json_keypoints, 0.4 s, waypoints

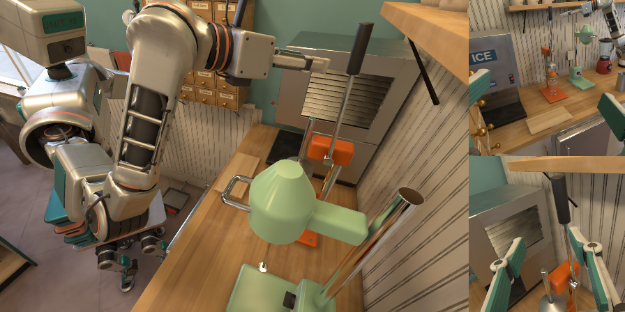R 604 -604 636, 98 8 -20, 10 -99 6, 63. L 424 226 564, 35 -93 -7, -90 -32 -29, 144. Camera 307 -945 752, 31 70 -64, 92 -39 2
{"right": {"points": [487.1, -613.5, 659.9, 600.2, -562.2, 633.2, 608.2, -645.2, 638.2]}, "left": {"points": [381.9, 338.0, 572.0, 350.6, 199.8, 539.7, 498.3, 252.5, 587.6]}}

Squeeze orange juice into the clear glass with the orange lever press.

{"right": {"points": [551.1, -640.5, 677.8, 664.8, -589.6, 652.9, 672.5, -672.5, 658.4]}, "left": {"points": [381.8, 338.0, 572.1, 350.3, 199.9, 539.8, 498.1, 252.3, 587.7]}}
